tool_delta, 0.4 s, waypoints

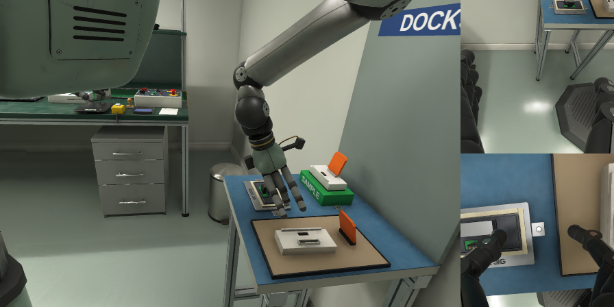R 156 353 584, 41 91 5, 15 -1 -99, 68, tips 0 -44 144, 23 103 129, 0 42 146, -23 99 132. L -403 162 791, 83 55 6, 7 0 -100, 126, tips 0 76 145, 23 -74 147, 0 -74 147, -23 -74 147. Base. Camera 425, 3 40 92, 100 -7 0

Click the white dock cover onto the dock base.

R518629514499499503501t500499500i500500500m500500500r500504496 L500500500500500500500 B500500500
